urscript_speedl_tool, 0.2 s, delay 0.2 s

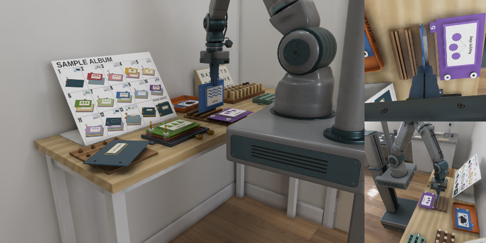R 120 194 1174, -2 100 1, 73 2 -68, 0. Base. Camera 338, -1 29 96, 100 4 0

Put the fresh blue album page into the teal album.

speedl(in_tool([-0.082, 0.035, 0.004, -0.70, -0.17, 0.99]), a=5)
rq_move(255)
set_base([0.000, 0.000, 0.00])
